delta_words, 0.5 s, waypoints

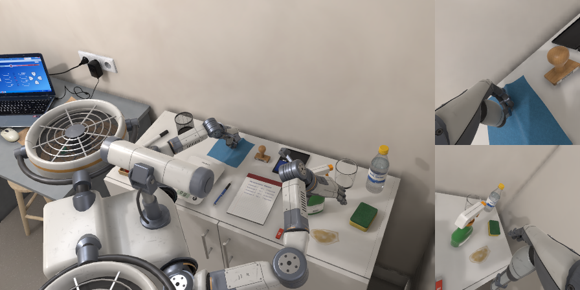R 214 1071 807, 0 100 0, 96 0 29, 96, tips 15 -12 123, 21 106 124, 4 106 125, -13 107 122, -28 104 102. L -63 1286 1287, -1 100 1, -53 1 -85, 0, tips 16 -46 120, 23 -55 124, 6 -55 122, -10 -41 57, -22 -41 51. Camera 1303, -7 70 71, 100 10 0

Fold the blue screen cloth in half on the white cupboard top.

R right 0 tipaway 0 L up 11 tipaway 0t500502501i500501500m500500502r499501508l501502507
